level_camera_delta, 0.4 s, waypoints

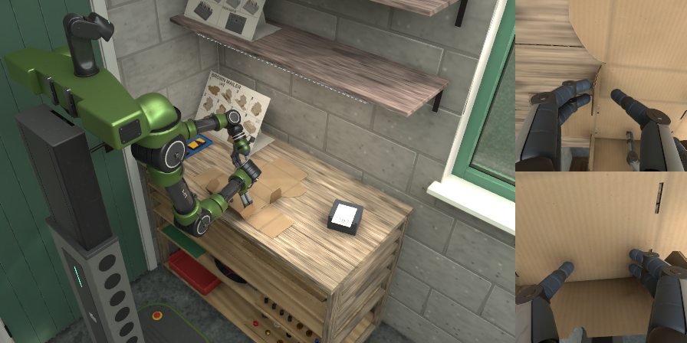R -80 1395 1518, 1 100 0, 70 -1 -72, 80, tips 0 -49 146, 12 48 146, -12 48 147. L -70 1349 1724, 0 100 0, 70 0 -72, 28, tips 0 23 145, 12 -23 146, -12 -22 146. Camera 2274, 0 62 78, 100 0 0

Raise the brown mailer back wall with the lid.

R500511500501500501501t500498499i500503500m500493500 L501501501500500500487t500493501i500508501m500507501
